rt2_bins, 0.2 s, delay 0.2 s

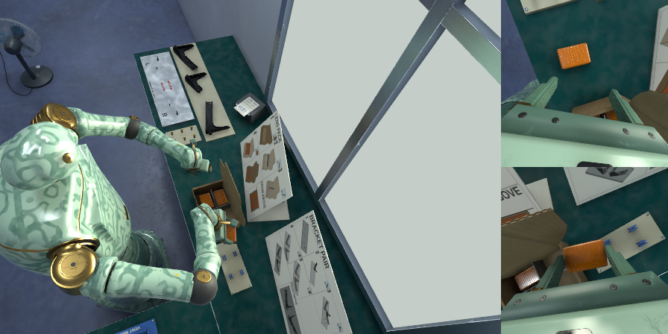R 490 -170 920, 44 -14 -88, -31 -95 0, 75. L 463 154 905, 16 27 -95, 86 -50 0, 96. Base. Camera 309 -537 2177, 26 42 -87, 92 -38 9

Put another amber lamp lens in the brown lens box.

0 132 164 126 128 127 154 85 128 142 123 128 128 158 32 128 128 128
